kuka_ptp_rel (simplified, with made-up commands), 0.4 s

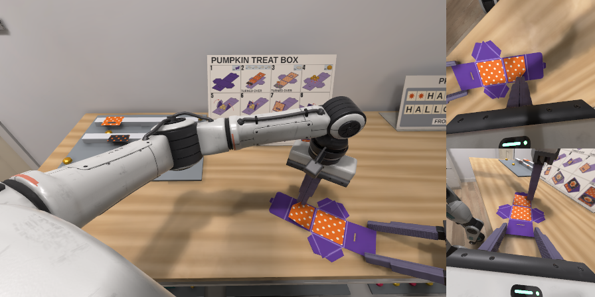R joints 28 30 -15 78 -89 90 -78, 492 -148 18, 0 85 -53, 100 0 0, 75. L joints 69 8 -69 71 64 -99 59, 517 23 27, 0 0 -100, -2 100 0, 0. Torso joints 355. Base. Head 31 43. Camera 141 43 499, 63 38 -68, 52 -86 0

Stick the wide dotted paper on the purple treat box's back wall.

R: GRIP(70.3)
L: PTP_REL {A1 -0.47, A2 -0.01, A3 -0.21, A4 -0.25, A5 -0.35, A6 0.54, A7 -0.19}
